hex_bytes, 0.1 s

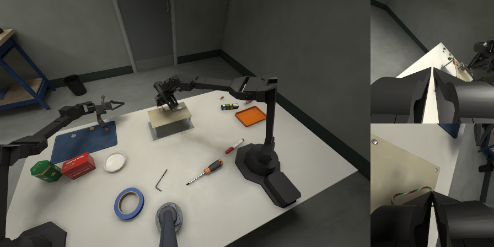R -139 517 565, -47 86 18, -60 -47 65, 0. L -359 550 607, 85 24 46, 50 -65 -58, 3. Camera 664, 0 77 64, 100 0 0

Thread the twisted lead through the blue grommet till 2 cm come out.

800800800800800800FFF800800800800800800F33
